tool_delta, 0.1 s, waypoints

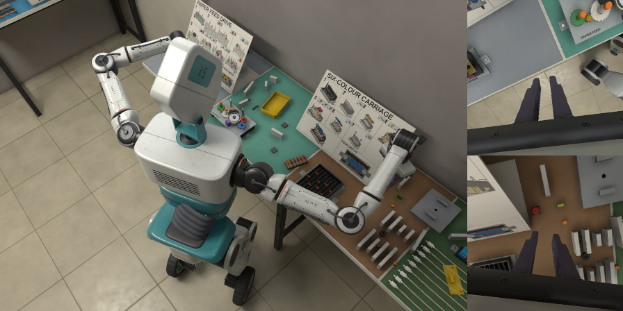R 500 1214 708, 9 100 5, 34 1 -94, 27. L -273 1212 1221, 0 100 0, 39 0 -92, 19. Base. Camera 2150, -5 82 57, 100 6 0

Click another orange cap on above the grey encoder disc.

R509527508498494500500 L500500500500500499500 B500500500
